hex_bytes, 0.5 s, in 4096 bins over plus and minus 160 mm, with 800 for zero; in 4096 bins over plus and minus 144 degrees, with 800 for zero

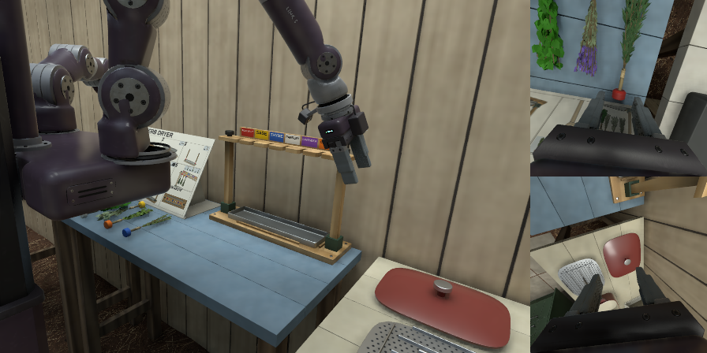R 197 156 664, 43 90 6, 56 -32 76, 60. L -575 414 1278, -7 99 -11, -81 0 59, 48. Base. Camera 1277, 1 26 96, 100 -5 0

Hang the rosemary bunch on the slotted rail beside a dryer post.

8008008008008008005CA7FE80593B8008008007CA800800800
